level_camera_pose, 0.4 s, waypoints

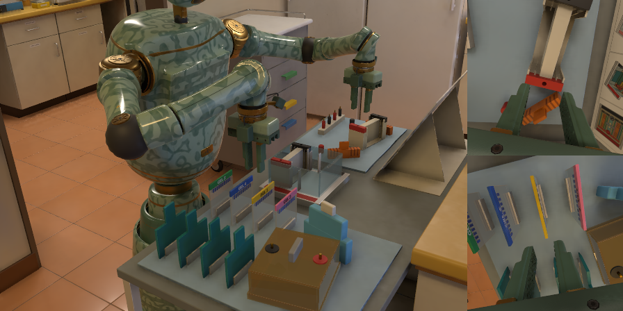R 25 535 1060, 1 100 0, 82 -1 -57, 22. L 379 577 1525, -1 100 0, 69 0 -72, 37. Base. Camera 725, -2 43 90, 100 5 0
R506634515501600500582499443022 L595644631499600500569500428037 B500500500

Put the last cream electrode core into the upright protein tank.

L604652640500600500567500426037
